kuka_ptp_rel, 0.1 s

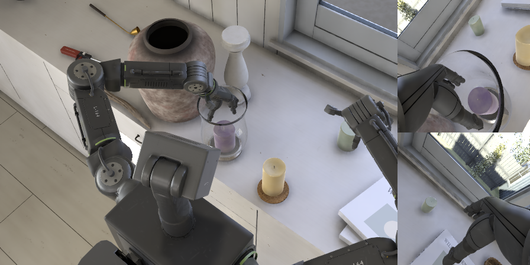R joints 124 42 -108 104 82 -71 63, 560 -153 1172, 0 0 -100, 100 0 0, 81, tips 13 -10 103, 18 89 104, 3 90 105, -11 90 102, -24 88 86. L joints 108 67 -116 114 81 -53 31, 491 257 995, -18 1 -98, -92 34 18, 74, tips 13 4 105, 17 -81 107, 3 -83 105, -11 -83 102, -23 -82 89. Torso joints 751. Camera -208 -370 2200, 40 43 -81, 65 -76 -8

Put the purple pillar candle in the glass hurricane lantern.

R: PTP_REL {A1 0.05, A2 -0.02, A3 0.03, A4 -0.03, A5 0.06, A6 -0.05, A7 -0.03}
L: PTP_REL {A1 2.95, A2 0.76, A3 0.79, A4 0.21, A5 2.69, A6 -2.88, A7 -1.18}
